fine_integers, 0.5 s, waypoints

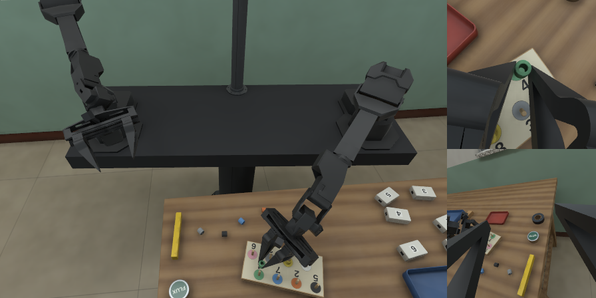R 430 -285 1107, 85 43 -29, 44 -90 -6, 66. L 550 31 871, 38 -54 -76, -86 -51 -6, 14. Camera 791 -69 1525, -68 1 -73, 1 100 0
43021,-28536,110692,-22529,-4619,-16398,6600,54954,3102,87084,23313,-13545,9143,1393

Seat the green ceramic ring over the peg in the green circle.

43027,-28534,110682,-22524,-4620,-16396,6600,55246,2752,86516,23408,-12773,8977,391
